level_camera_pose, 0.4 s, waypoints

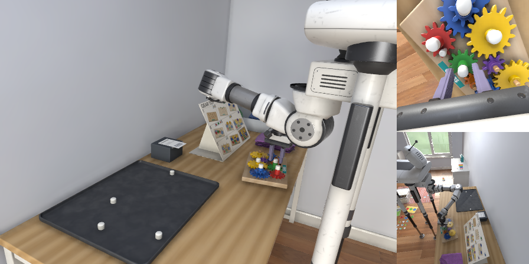R 371 484 1117, 1 100 0, -78 0 62, 36. Base. Camera 553, 2 32 95, 100 -5 0
R593621529501600500422500562036 B500500500

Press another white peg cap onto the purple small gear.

R583608525501600500422500562036
